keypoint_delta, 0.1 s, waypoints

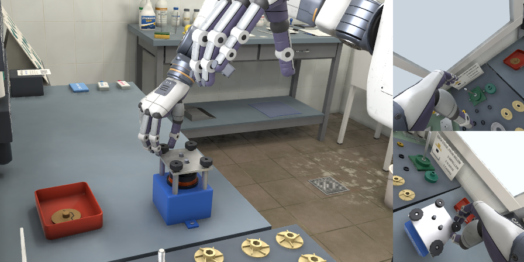R -47 367 801, 0 100 -1, -68 0 -73, 28, tips 15 25 124, 24 68 126, 7 68 125, -10 40 66, -22 39 60. L 64 114 476, 0 100 0, 92 0 40, 96, tips 15 12 123, 21 -106 124, 4 -106 125, -13 -107 122, -28 -104 102. Base. Camera 505, 2 38 92, 100 -6 0

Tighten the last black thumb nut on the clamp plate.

R500500500490501490508501509t499507500i500494500m500496500r500500500l500500500 L500499500 B500500500
